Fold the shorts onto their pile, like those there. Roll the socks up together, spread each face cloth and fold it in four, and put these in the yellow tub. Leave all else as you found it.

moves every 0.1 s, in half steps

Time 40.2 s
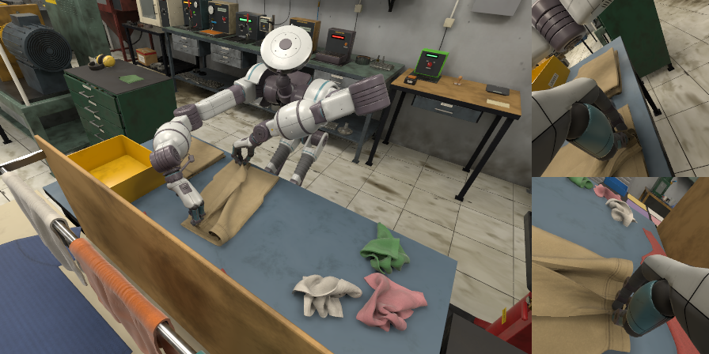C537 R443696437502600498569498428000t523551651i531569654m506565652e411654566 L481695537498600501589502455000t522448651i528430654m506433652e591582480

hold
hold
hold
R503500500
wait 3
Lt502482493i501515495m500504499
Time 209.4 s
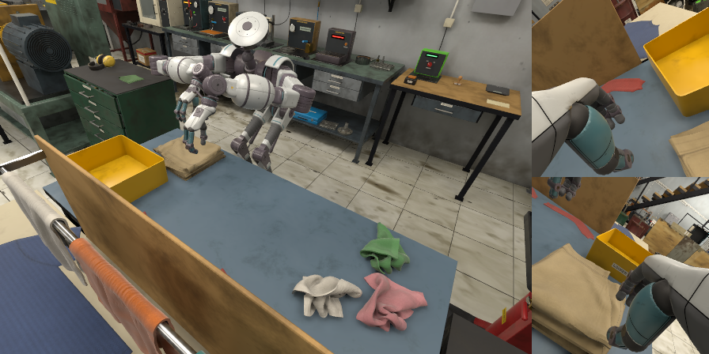C537 R405667590489598482449479417049t521523653i530593655m505593655e338632700 L435652501500600500545500589049t521476653i530407655m505407654e548625574

R500500500 B505513500
B506515500
B507517500
B507519500
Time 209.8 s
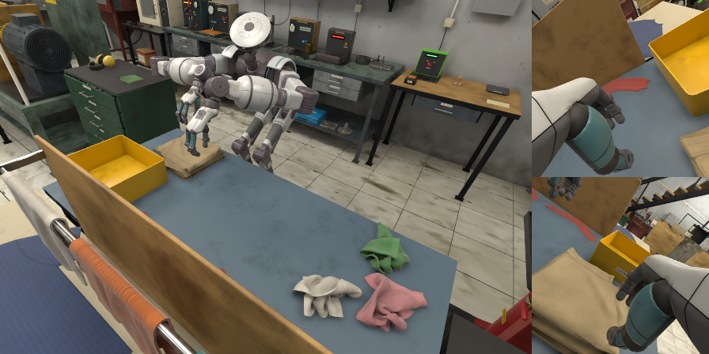C537 R408667585489598482449479417049t521523653i530593655m505593655e341633695 L438651496500600500545500589049t521476653i530407655m505407654e551625568

B508521500
B509523500
B510525500
B510527500
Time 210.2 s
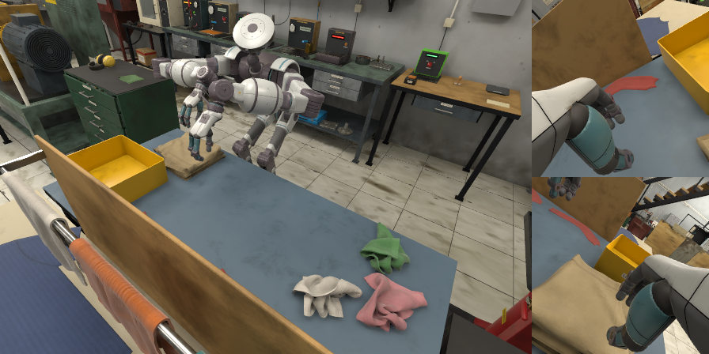C537 R414667576489598482449479417049t521523653i530593655m505593655e347632687 L444651487500600500545500589049t521476653i530407655m505407654e556625560

B511529500
B512530500
B512532500
B513533500
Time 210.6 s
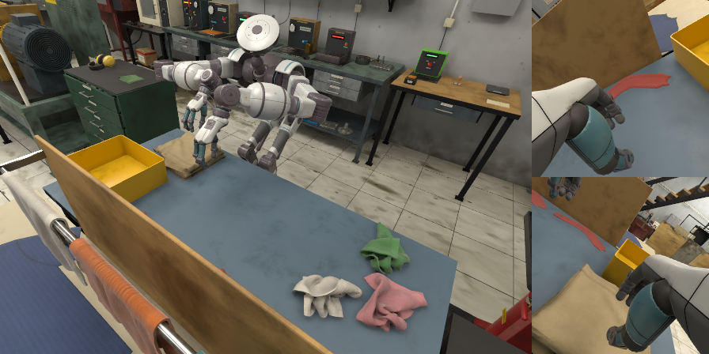C537 R421667564489598482449479417049t521523653i530593655m505593655e353632676 L451651475500600500545500589049t521476653i530407655m505407654e563625549

B513534500
B514536501
B514537501
B515539500
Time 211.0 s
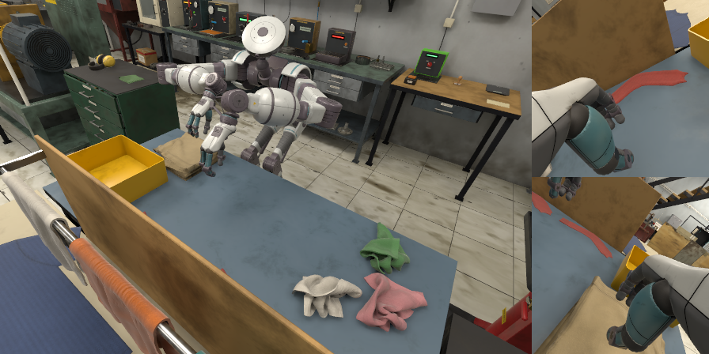C537 R430667551489598482449479417049t521523653i530593655m505593655e362632663 L460651462500600500545500589049t521476653i530407655m505407654e571625536

B515539500
B516540500
B516541500
B516542500
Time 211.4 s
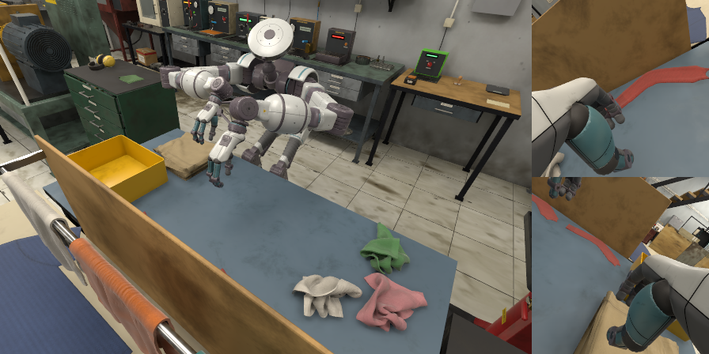C537 R439667536489598482449479417049t521523653i530593655m505593655e371632648 L469651447500600500545500589049t521476653i530407655m505407654e581625522

B516543500
B517543500
B517544500
B517544500
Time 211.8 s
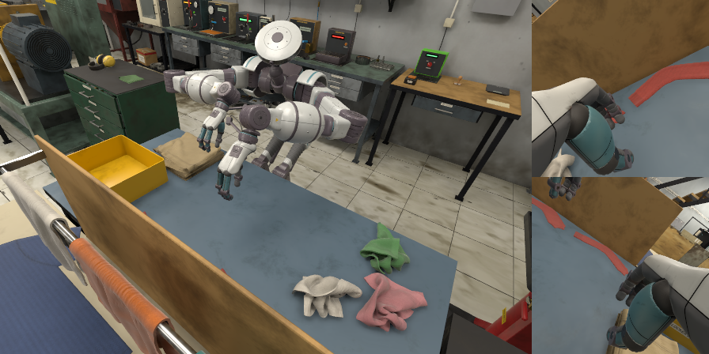C537 R449667521489598482449479417049t521523653i530593655m505593655e381632632 L479651432500600500545500589049t521476653i530407655m505407654e590625506

B517544500
B517544500
B517544501
B517544501
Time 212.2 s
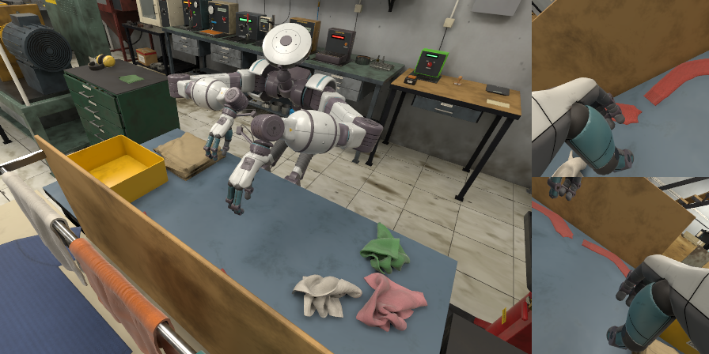C537 R459667504489598482449479417049t521523653i530593655m505593655e391632616 L489651415500600500545500589049t521476653i530407655m505407654e601625490

B517544500
B517544500
B517544500
B517543500
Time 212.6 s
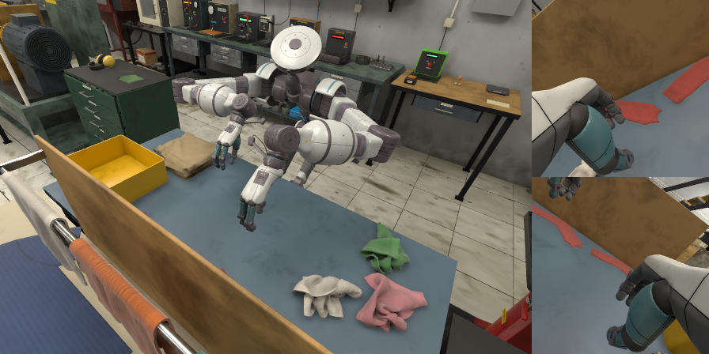C537 R469667488489598482449479417049t521523653i530593655m505593655e401632600 L499651399500600500545500589049t521476653i530407655m505407654e611625474

B516542500
B516541500
B516541500
B516540500
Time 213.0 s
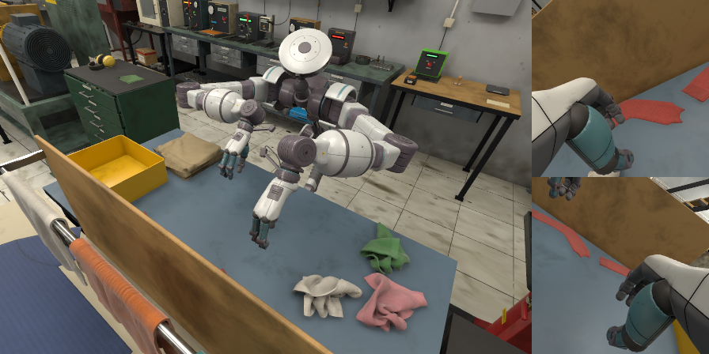C537 R477667475489598482449479417049t521523653i530593655m505593655e410632585 L508651386500600500545500589049t521476653i530407655m505407654e620625459

B515539500
B514537501
B514536500
B513535500
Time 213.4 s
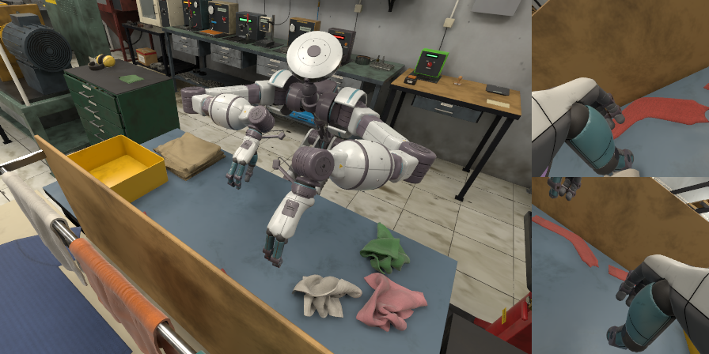C537 R487667460489598482449479417049t521523653i530593655m505593655e419632571 L518651371500600500545500590049t521476653i530407655m505407654e629625445

B513533500
B512532500
B512530500
B511529500
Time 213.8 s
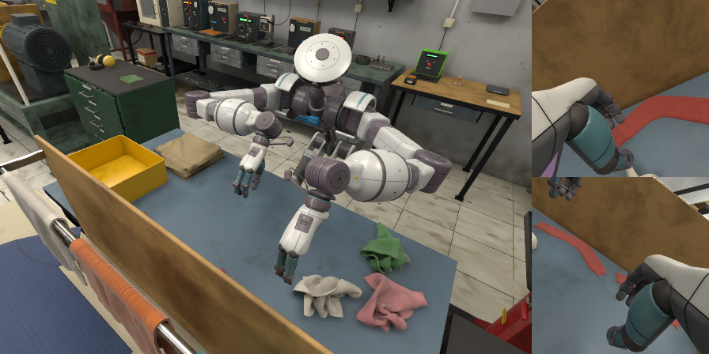C537 R494667448489598482449479417049t521523653i530593655m505593655e426632559 L525651359500600500545500589049t521476653i530407655m505407654e636625433

B511527501
B510525500
B509523500
B508522500
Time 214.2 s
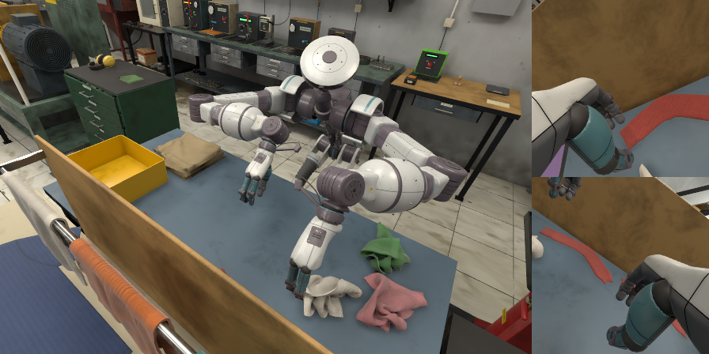C537 R500667439489598482449479416049t521523653i530593655m505593655e432632550 L531652350500600500545500590049t521476653i530407655m505407654e642625424

L499498501 B507520500
B507518500
B506515500
B505513500
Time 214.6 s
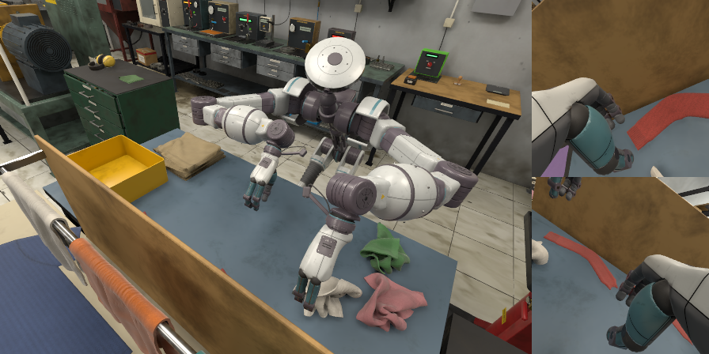C537 R504667433489598482449479416049t521523653i530593655m505593655e437632543 L535651344500600500545500590049t521476653i530407655m505407654e647625417

B504511500
B504510500
B503507500
B502505500
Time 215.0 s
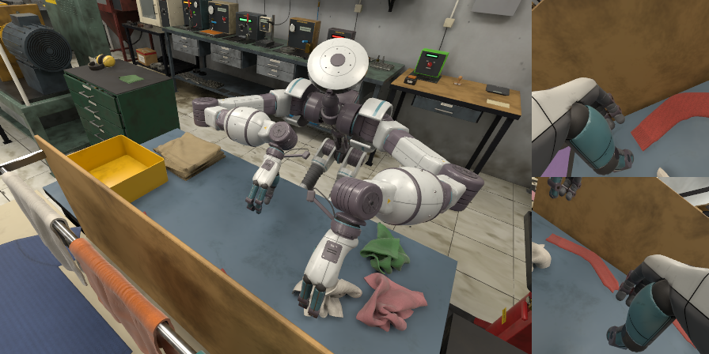C537 R506667429489598482449479416049t521523653i530593655m505593655e439632539 L537651340500600500545500590049t521476653i530407655m505407654e649625414

hold
hold
hold
hold
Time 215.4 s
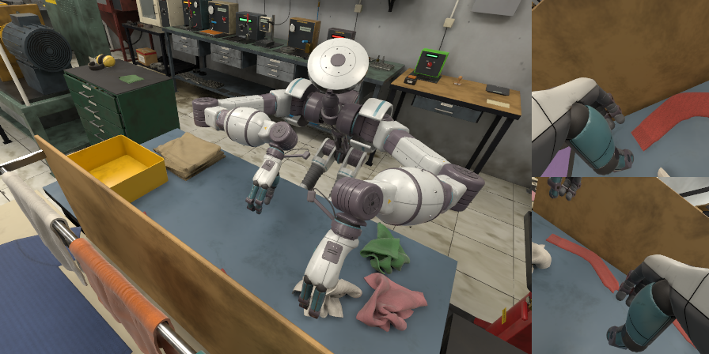C537 R506667429489598482449479416049t521523653i530593655m505593655e439632539 L537651340500600500545500590049t521476653i530407655m505407654e649625413

hold
hold
R491502489500494500500 L500506497
R483506478503488500500 L499514496t500499500i500501500m500501500
R471510463504480499500t500501500i500499500m500499500 L496524493500498500500t501496500i500502500
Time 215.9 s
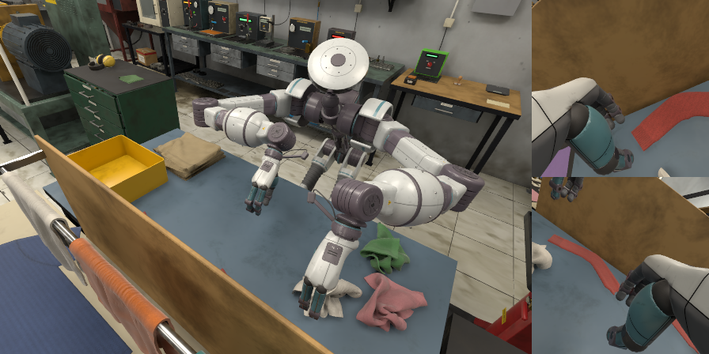C537 R505667427490598483452480414049t521523653i530593655m505593655e439633540 L537652340500600500545500590048t521476653i530407655m505408654e649625413

R466514452504474499500i500498500m500498500e492508517 L496530490500496500500t500499500i500501500
R460514444506470500500t500503500 L497536489499496501500t500499500i500501500
R456514440507466499500t500501500 L497536489t501494500i500504500m501502500
R454516438506466497500t500501500i500499500m500499500 L497538489497498500500t500498500i500503500m500503500
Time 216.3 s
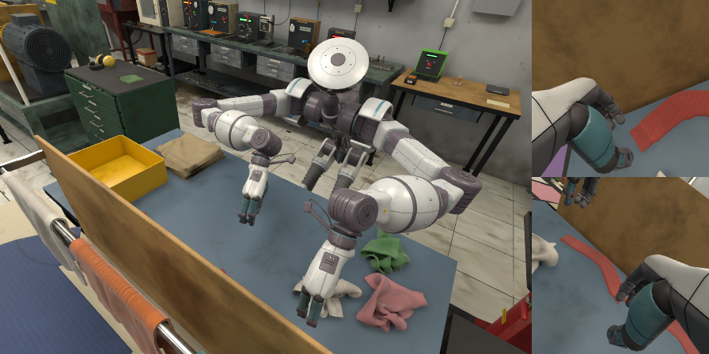C537 R498670417493599486470485406045t522525653i530591655m505591655e438635541 L536659338499600500543501590043t521473653i530410654m506409654e649628413

R453516437506466497500t500505499i500496499m501498499 L496538487499496499500t500496500i500503500m500502500
R453516437504466499500t500499500i499500500m500499500e504508490 L494538489500496500500t500501500i500501500
R454516438504466499500t500503500i500498500m500498500e508506483 L496538487499496501500t500499500i500502500m500503500
R456516437504466499500t500499501i500500501m500499501e513508476 L497538489t500497500i500502500m500501500
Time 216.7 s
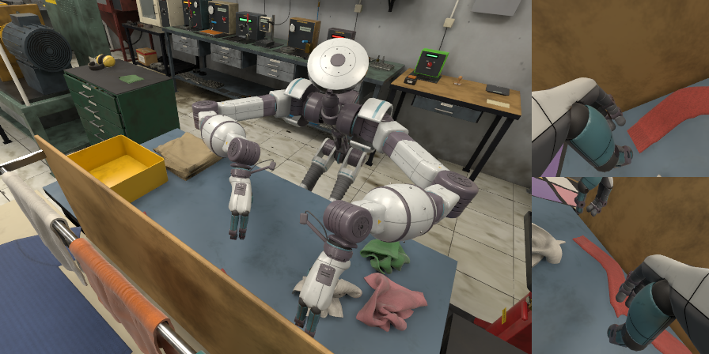C537 R489673405497599490493490401042t522527653i530589654m506589654e439637539 L535667335500600499540501592038t522471653i530413654m506412654e647631412

R456516437504466499500t500502500i500499500m500499500 L496536487499496501500t500499500i500501500
R456516437504466499500t500508499i500495499m500497499 L496538487t500499500i500502500m500503500e491508497
R457516438507466499500t500502500i500498500m500498500 L494538489500496500500t500496500i500503500m500502500
R460514444506470500500t500502500i500498500m500499500 L496534490t499500500i500501500m500501500
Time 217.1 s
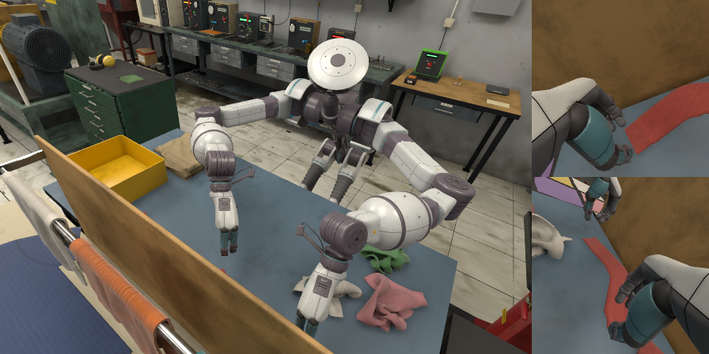C537 R480677392500600495517495402034t522532653i530586654m506587654e444639530 L534674333499600499538502592033t522468653i530416654m506414654e646634412

R467512454503476500500t500498500i500501500 L497528492497498500500t500499500i500501500m500502500
R474510466503482500500t500498500 L500520494t500498500i500502500m500501500
R483506478503488500500 L500514497499498501500t500499500i500501500
R493502487500494500500 Lt500499500
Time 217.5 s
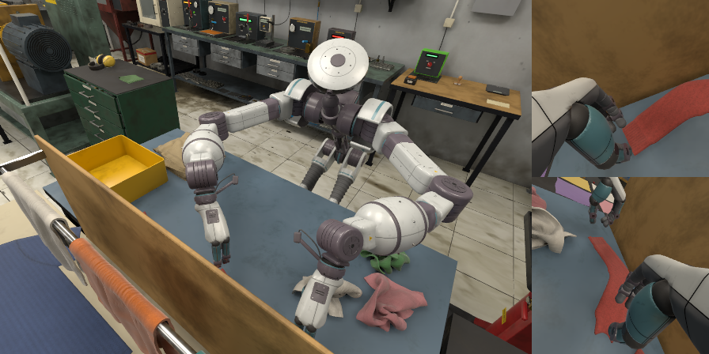C537 R475679385501600498531498405036t521530653i530586654m506587654e450642521 L533679332499600498537503593030t522466653i530417654m506415654e646636412

Lt500501500m500501500
hold
hold
hold
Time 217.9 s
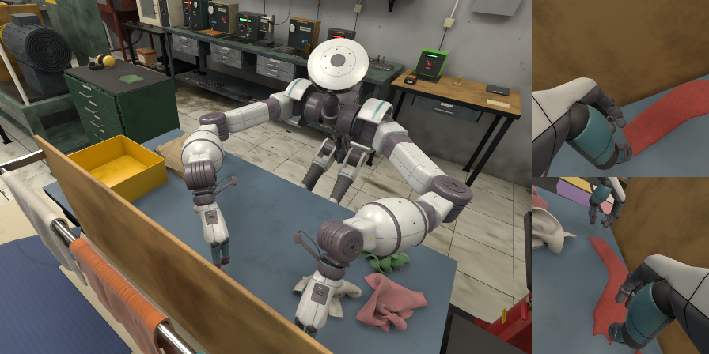C537 R475679384501600498532497405037t521530653i530586654m506587654e451642521 L534679332499600498537503593030t522467653i530417654m506416654e646636412

R499512493 L496512493500498500500
R498528484500498500500e511506486 L491526486500496500500t500501500i500499500m500499500
R498546473500494500500 L486544477500494500500
R498552467500494500500 L484552473500494500500t500501500i500498500
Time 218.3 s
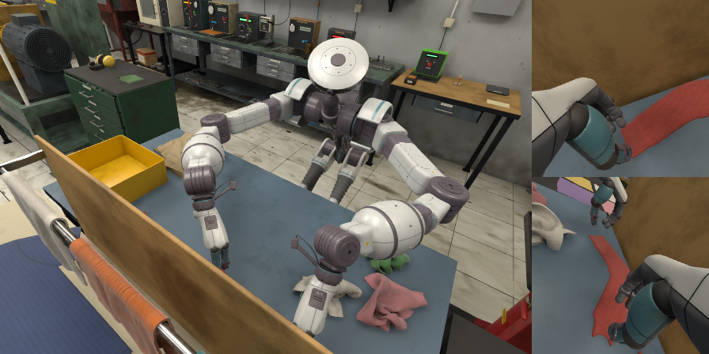C537 R475683382501600497534497406037t521530653i530586654m506587654e453643519 L532683329498600498534503594032t521468653i530416654m506416654e643637412

R498556470500496500500 L486556475499494499500t500501500i500499500
R500552475499496501500 L487548479499494499500t500501500i500499500m500499500
R498544484 L491542486e482512499
R500538492 L496534493500496500500
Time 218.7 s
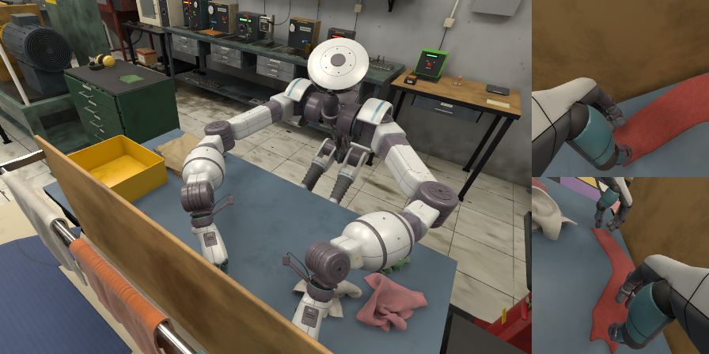C537 R474694376501600497536497407037t521530653i530586654m506587654e457649514 L529693325499600498531502595034t521469653i530415655m506415654e637641411

R500530497500500500500 L500528497
R501524499e503504500 L499522501499500501500
R500518500 L500518500
R499512501 L500514500
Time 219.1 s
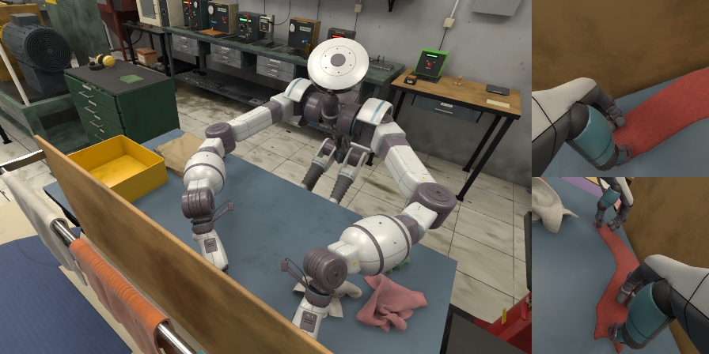C537 R474699376501600497537497407037t521530653i530586654m506587654e458651513 L529698324499600497530503595034t521469653i530415655m506415654e637643411

R499508501 L500510500
R500506500
L500506500
hold
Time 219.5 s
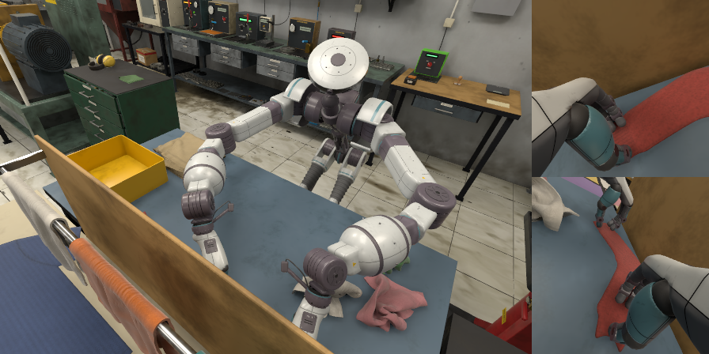C537 R474700376501600497536497407037t521530653i530586654m506587654e458651514 L529699324499600498530503595034t521469653i530415655m506415654e637643411

Lt501501500
Rt500502500m500499500
Rt500505500i500498500m500498500
Rt500500501i500500501m500499500
R500504497t500499500 Lt501494499i500504499m500502499
Rt500506498i500496499m500497499 Lt502485497i500510498m500505499
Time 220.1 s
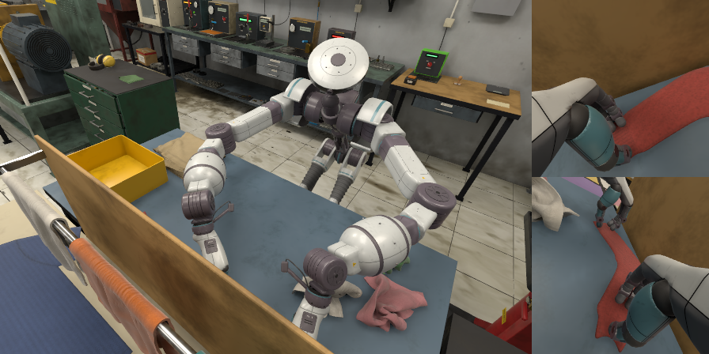C537 R474700376501600497536497407034t521531653i530586655m506585654e458651514 L529699324499600498530503595032t521468653i530416654m506415654e637643411

R501504496t501516496i500489497m500494498 Lt502476494i500515496m500507498
R501502496t502524493i500484495m500491497 Lt502477493i499515496m500508498
R503502494t502522493i500486496m500492498 Lt501484494i499511496m500507498
R503500494t502515496i500491498m500494499 Lt501490497i500508498m500506499
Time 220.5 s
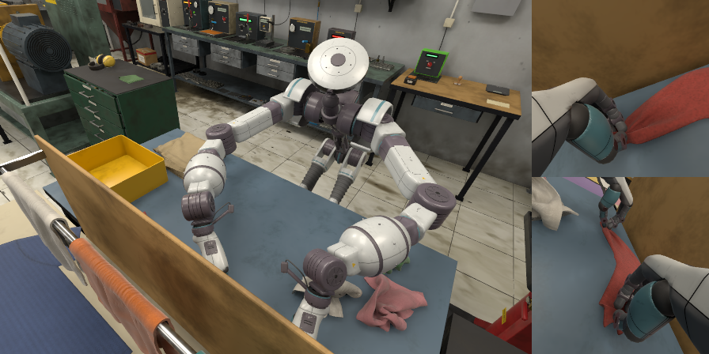C537 R475701375501600497536497407004t523551648i530572651m506578652e459652513 L529699324499600497530503595000t523447648i529429651m506423652e637644411

Rt501508498i500494499m500495500 Li500509498
R501500496t501508498i500492498m500495500 Lt501490496i500510497m501504500
R501500496t501507498i500492498m501495500 Lt501489496i500511497m501504500
R503500494t501509497i499490497m501495499 Lt501488496i500512496m500504500
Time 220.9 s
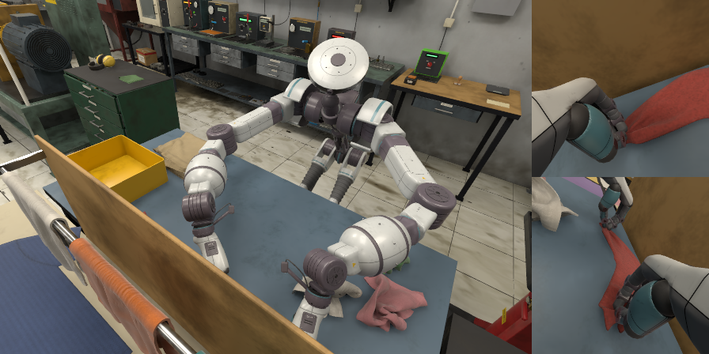C537 R475701374501600497537497407000t523558647i530570651m506571652e460652512 L529699324499600497530503595000t523445648i530430652m506428651e637644411

R501500496m500496499 Lm500504499
R501500496t502511496i499488496m500496499 Lt502487495i499513495m500505499
R501500496m500496499 Li499512496m500505499
R501500496t502512495i500487495m500495498 Lt502487495
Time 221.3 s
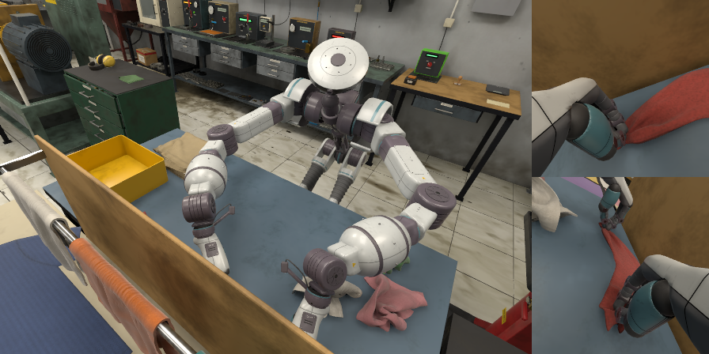C537 R476700373501600497536497407000t522558648i529570653m506569652e460651511 L529699324499600497530503595000t522443648i530432652m506431652e637644411

R501500496t502513495i500486495 Li500513495m500505498
R501500496m500495498 Lt503485494i500514494m500506498
R501502496
Rt503514494i499485494m501495498 Lt503485494
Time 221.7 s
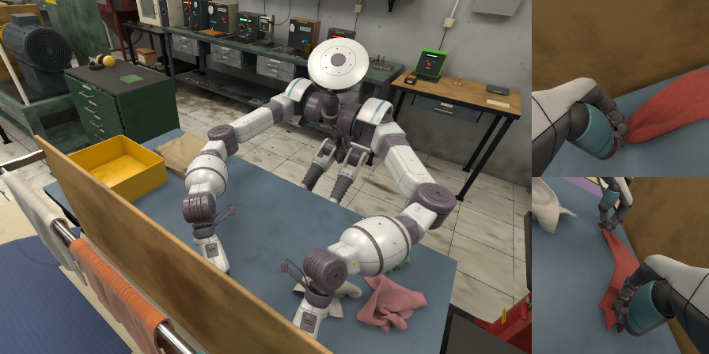C537 R476700373501600497537497407000t522558648i530569653m506567652e461651510 L529699324499600497530503595000t522443649i531432653m505432653e637644411

Li498515494
Lm501506497
Lt503484493
Rt502515494 Li500516494
hold
Rm500495498
Lm501507497
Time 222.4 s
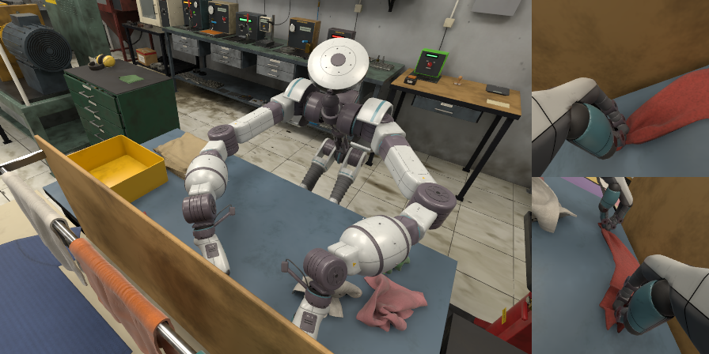C537 R476701373501600497537497407000t522558649i530570653m506566652e461651510 L529699324499600497530503595000t522443649i531433654m506432653e637644411

R499498499i499484494 L500502500t503483493
R500494500m500495498 L501498501
R501488501t503515493 L503492503i498516493
R503484506t503516493m500495498 L503486506
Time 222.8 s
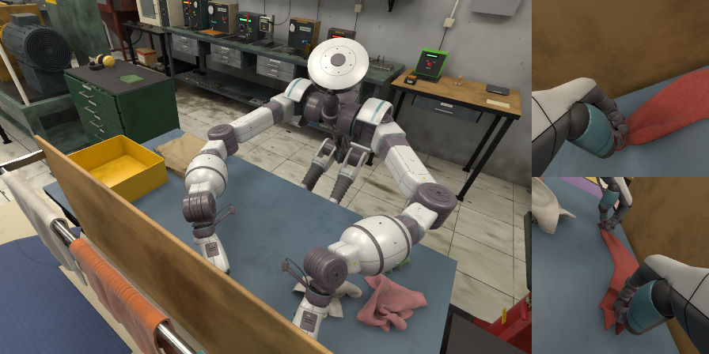C537 R476700373501600497536497407000t522558649i529570654m506566652e461651510 L529698325499600497530503595000t522443650i531433654m506432653e637643411

R503482508i500483493 L503482508
R504484513 L503484511
R506488520500502500500t503516493 L500488514500502500500
R507492532500506500500m500497499 L493492518500506500500
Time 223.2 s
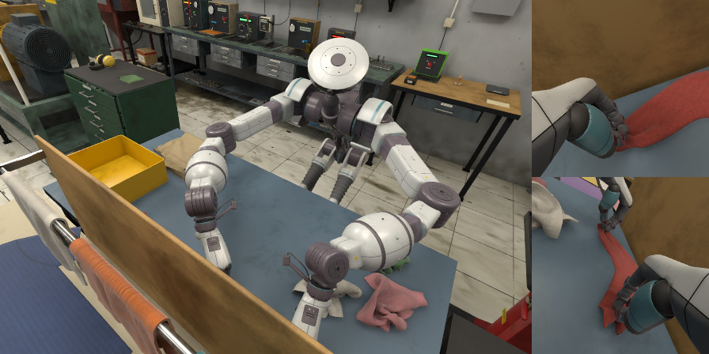C537 R477696376501600497536497407000t522559649i530570654m506562651e458650513 L530695327499600497531503595000t522443650i530432654m506432653e639642412

R507494547500510500500 L483494526501510499500
R506494559501516499500t503516493e448490558 L476494533501516499500
R508496569501520499500e445486567 L471494538500520500500e503496500
R508496578501522499500i499482493e445486573 L465496541500524500500e503496500
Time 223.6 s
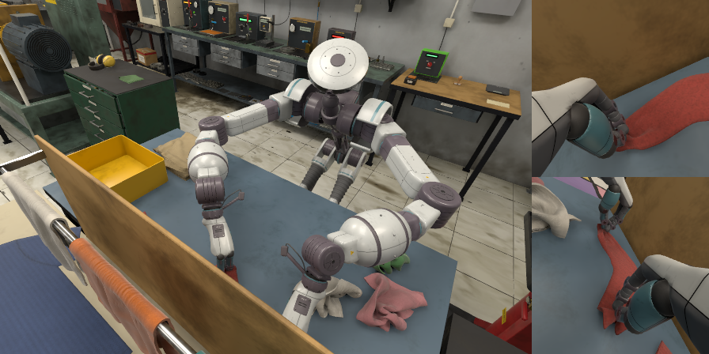C537 R478695386500600497526497404000t522559649i530570654m506562651e449648524 L526694333499600497540503592000t522443650i530432654m506432653e640642411

R511496583500524500500 L462496544501526501500e500496500
R512498588501526499500 L458498548501526501500
R513498589501526499500m501497499 L458496548501526501500
R513498586501526499500t503517492 L457498550500528500500
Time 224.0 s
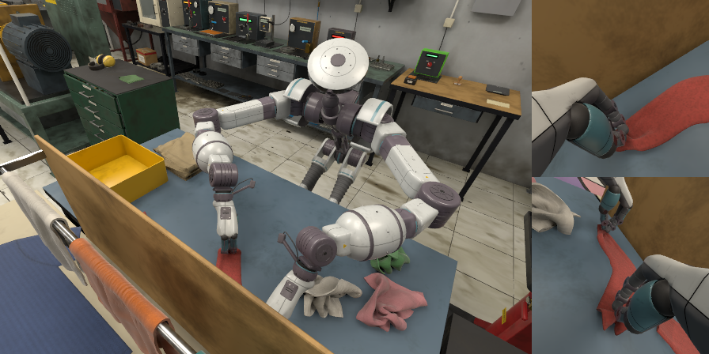C537 R481694406500600496506496400000t522559649i531569654m506562651e439647540 L517693344499600498558503582000t522443650i530433654m506432653e639642411

R515500582503526500500 L459500550500528500500
R519502578503526500500e478492551 L461500551501526501500e493500499
R519502575503524500500e481492545 L462502553503524500500
R523502576501526499500e483494543 L461500557501526501500
